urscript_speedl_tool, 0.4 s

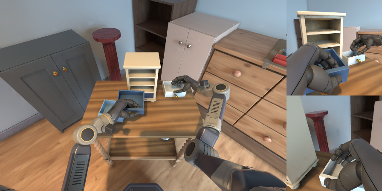R 182 514 525, -75 65 11, -9 -27 96, 42, tips 14 18 125, 21 75 125, 4 75 125, -12 76 122, -28 77 110. L -30 478 338, 73 63 27, -8 47 -88, 6, tips 16 -34 124, 21 -58 125, 4 -54 125, -12 -51 121, -27 -54 110. Base. Head 0 48. Camera 1349, 0 74 67, 100 0 0

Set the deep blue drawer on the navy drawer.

speedl(in_tool([-0.001, 0.000, -0.001, 0.00, 0.00, 0.00]), a=5) # right
rq_move(144) # right
set_thumb([0.000, 0.000, 0.000]) # right
set_index([0.000, 0.000, 0.000]) # right
set_middle([0.000, 0.000, 0.000]) # right
set_ring([0.000, 0.000, 0.000]) # right
set_little([0.000, 0.000, 0.000]) # right
speedl(in_tool([0.074, -0.021, 0.102, 0.05, -0.01, 0.04]), a=5) # left
rq_move(255) # left
set_thumb([-0.002, -0.002, -0.002]) # left
set_index([0.000, 0.000, 0.000]) # left
set_middle([0.000, 0.000, 0.000]) # left
set_ring([0.000, 0.000, 0.000]) # left
set_little([0.000, 0.000, 0.000]) # left
set_base([0.000, 0.000, 0.000])
set_head([0.00, 0.00])
